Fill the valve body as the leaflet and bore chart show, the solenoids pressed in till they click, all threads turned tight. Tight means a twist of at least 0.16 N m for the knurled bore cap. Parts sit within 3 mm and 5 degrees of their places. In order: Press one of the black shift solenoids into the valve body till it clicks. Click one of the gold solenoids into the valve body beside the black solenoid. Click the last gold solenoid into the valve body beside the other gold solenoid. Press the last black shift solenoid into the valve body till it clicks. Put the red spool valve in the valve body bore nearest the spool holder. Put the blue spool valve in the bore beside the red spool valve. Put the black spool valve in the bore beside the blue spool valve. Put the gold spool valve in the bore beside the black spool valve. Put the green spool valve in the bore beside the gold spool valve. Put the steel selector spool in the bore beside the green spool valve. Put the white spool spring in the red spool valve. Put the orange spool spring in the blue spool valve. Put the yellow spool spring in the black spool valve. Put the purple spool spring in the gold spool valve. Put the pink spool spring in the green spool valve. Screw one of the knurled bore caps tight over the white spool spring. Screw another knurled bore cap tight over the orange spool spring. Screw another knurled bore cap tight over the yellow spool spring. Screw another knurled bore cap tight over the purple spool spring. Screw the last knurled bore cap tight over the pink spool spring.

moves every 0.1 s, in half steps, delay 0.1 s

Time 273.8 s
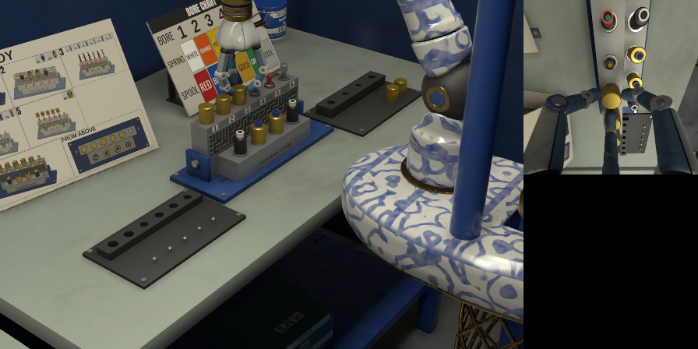C531 R487692657499600500554500416035t500474646i522513646m478513646e552591623

R502502500500424500500t500504500i496497500m504498500
R500502500500460500500t500504500
R500500500500484500500t500504500i496498500m504498500
Rt500504500i498499500m501499500
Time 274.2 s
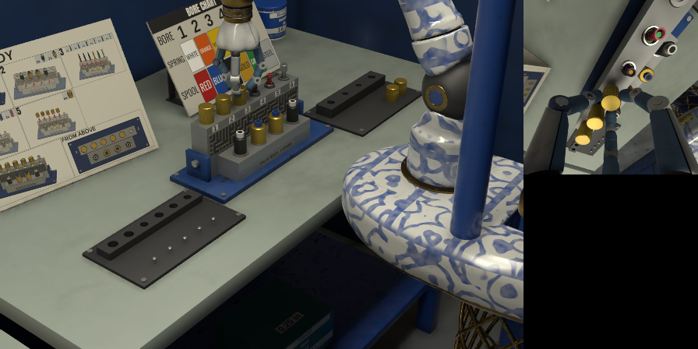C531 R487693657499600500582500442028t500478646i519511647m481511647e552591624

Rt500501500
Rt500508496i489493494m511493494
R500500500500508500500t500515492i479487488m521488488
R500500500500544500500t500520489i474484482m526485483
R500500500500582500500i474485483m525486484
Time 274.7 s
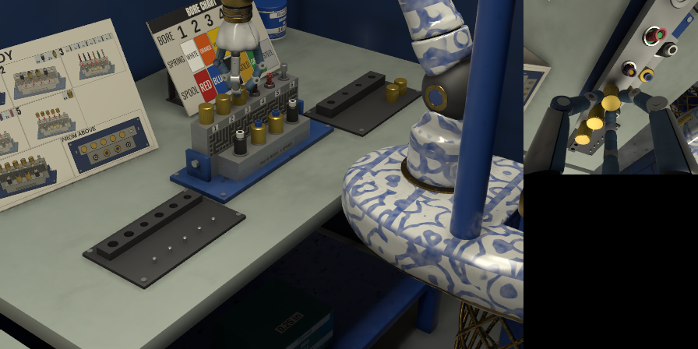C531 R487693657499600499578500437024t500481646i518510646m482510646e552591624

R500498500500600500500
R500498500500602502500i474487484m524486485
R500498500500602502500
R500498500500602500500
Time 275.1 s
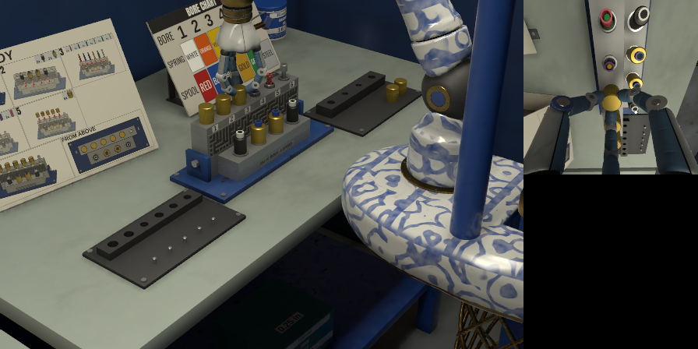C531 R487693657499600500524500403024t500481645i518509646m483511645e550591621

R500498498500602500500
R500498498500602500500
R498498498500602500500i473488484
R498498498500602500500e486502478
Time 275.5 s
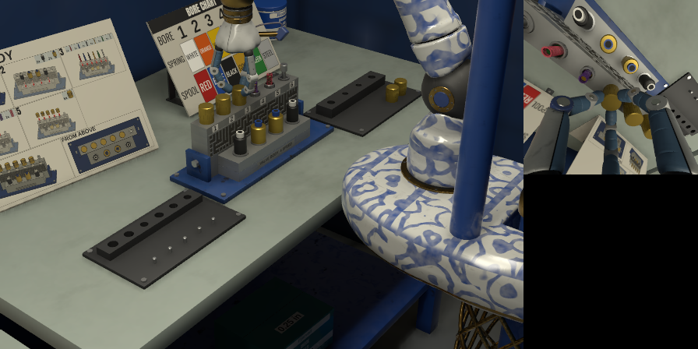C531 R487693657500600500448500415024t500481645i518509646m483510645e548591618

R498498498500602502500
R498498498500602502500
R498498500500602500500
R498498500500600500500
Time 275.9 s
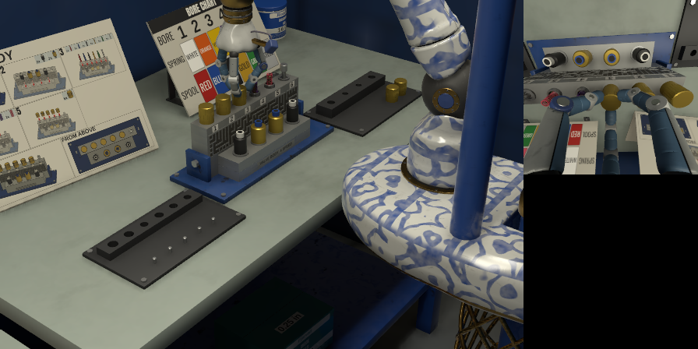C531 R487693657500600501403500477024t500480645i518509646m483510645e545591614

R498498498500602500500i473489484
R498498498500602502500
R498498500500602502500
R498498500500602502500
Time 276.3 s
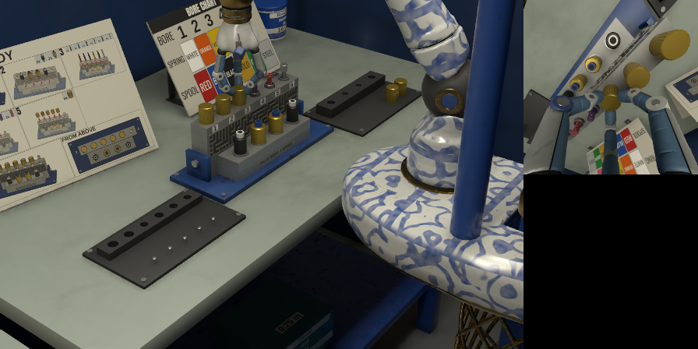C531 R487693657501600500420500560024t500480645i517509646m482510646e542592610

R498498500500602500500e482506480
R498498500498602500500
R498498500500602502500
R498498500500602502500
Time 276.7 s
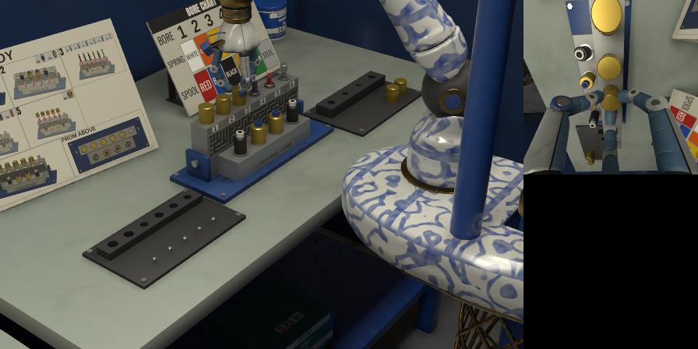C531 R487693657501600499476501597024t500481645i517510646m482510646e540593607

R498498500500602500500
R498498500500600500500
R498498500500602500500e482510476
R498498500500600500500
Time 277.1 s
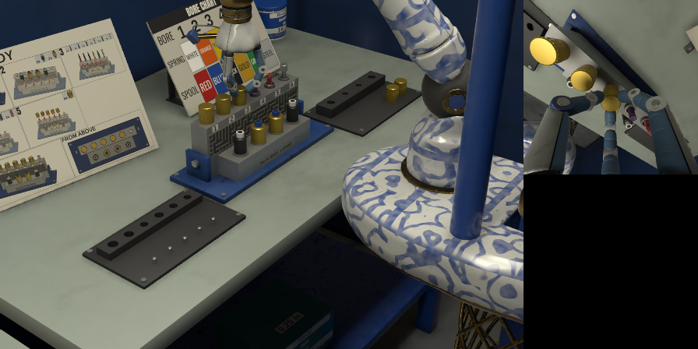C531 R487693657501600499551500586024t500481645i517510646m482510646e537594603

R498498498500580500500
R498496498500556502500t500514494i480491489m520490489
R500498500500530502500t500504498i492496497m507496497
Rt500499500i500499500m500499500
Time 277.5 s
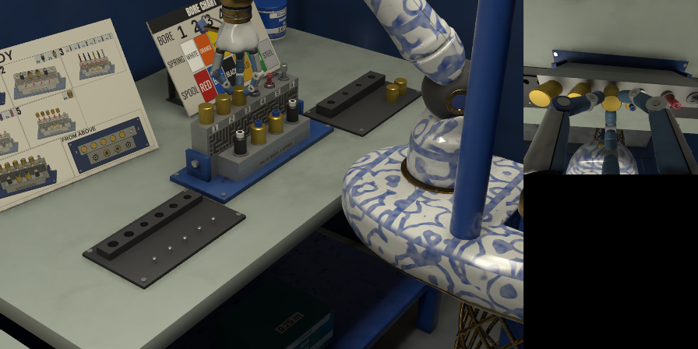C531 R487693657500600499591500541024t500482645i517511646m482511646e534596599

Rt500498500i501500500m499500500
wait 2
Rm500499499
R500502500i499499499
R500504500t500500501m500499500
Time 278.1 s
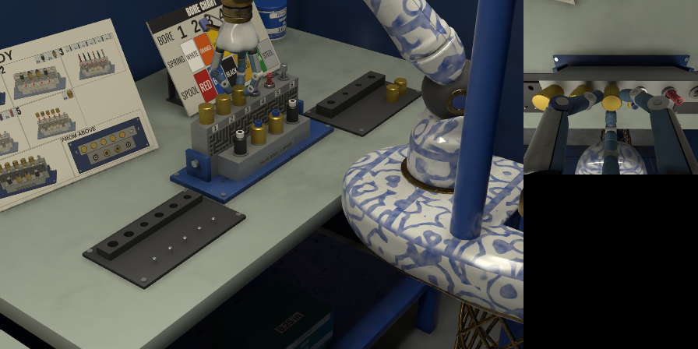C531 R487693657500600500593501537029t500479645i520512646m480512646e534596599

Rt500502501i500499500m499500500
Rt500503501i501500501
Rt500504500
Rt500503499i494497498m505497499
R500500500t500508496i488493494m512493495
